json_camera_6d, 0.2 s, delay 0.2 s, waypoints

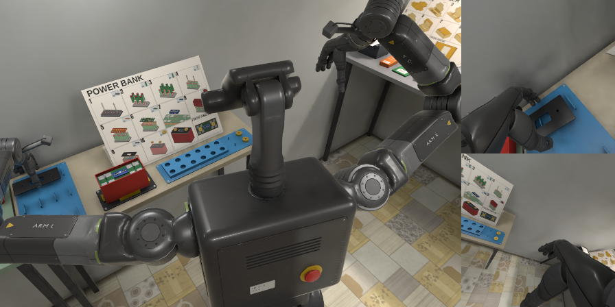R 272 -209 845, 2 74 67, -27 -65 72, 96, tips 15 -12 123, 21 106 124, 4 106 125, -13 107 122, -28 104 102. L -636 72 1009, 2 73 68, 56 56 -61, 74, tips 15 -2 125, 24 -91 125, 6 -91 126, -10 -40 66, -21 -39 59. Base. Camera 761, -2 -74 -67
{"right": {"position": [0.272, -0.209, 0.845], "rotation": [-0.964, 0.192, -0.185, -0.266, -0.646, 0.716], "gripper": 0.096, "thumb": [0.015, -0.012, 0.123], "index": [0.021, 0.106, 0.124], "middle": [0.004, 0.106, 0.125], "ring": [-0.013, 0.107, 0.122], "little": [-0.028, 0.104, 0.102]}, "left": {"position": [-0.636, 0.072, 1.009], "rotation": [0.827, -0.391, 0.404, 0.562, 0.555, -0.613], "gripper": 0.074, "thumb": [0.015, -0.002, 0.125], "index": [0.024, -0.091, 0.125], "middle": [0.006, -0.091, 0.126], "ring": [-0.010, -0.040, 0.066], "little": [-0.021, -0.039, 0.059]}, "base": [0.000, 0.000, 0.000]}

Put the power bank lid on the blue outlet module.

{"right": {"position": [0.272, -0.209, 0.845], "rotation": [-0.964, 0.192, -0.184, -0.265, -0.646, 0.716], "gripper": 0.096, "thumb": [0.015, -0.012, 0.123], "index": [0.021, 0.106, 0.124], "middle": [0.004, 0.106, 0.125], "ring": [-0.013, 0.107, 0.122], "little": [-0.028, 0.104, 0.102]}, "left": {"position": [-0.635, 0.074, 1.012], "rotation": [0.833, -0.380, 0.402, 0.553, 0.555, -0.622], "gripper": 0.074, "thumb": [0.014, -0.002, 0.125], "index": [0.024, -0.091, 0.125], "middle": [0.006, -0.091, 0.126], "ring": [-0.010, -0.040, 0.066], "little": [-0.021, -0.039, 0.059]}, "base": [0.000, 0.000, 0.000]}
